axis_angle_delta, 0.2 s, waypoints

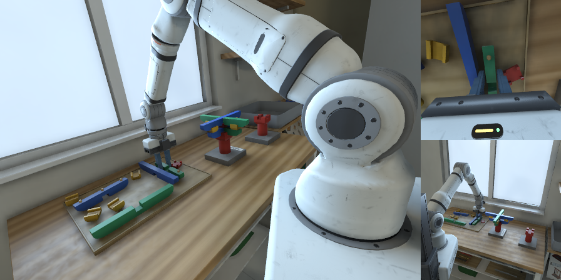R 587 -243 35, 1 0 -100, -42 -91 0, 25. Base. Camera 150 319 371, 36 -87 -35, -93 -35 -11

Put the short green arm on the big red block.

position: 0.0 -0.1 0.0; gripper: 0.0
base: 0.0 0.0 0.0
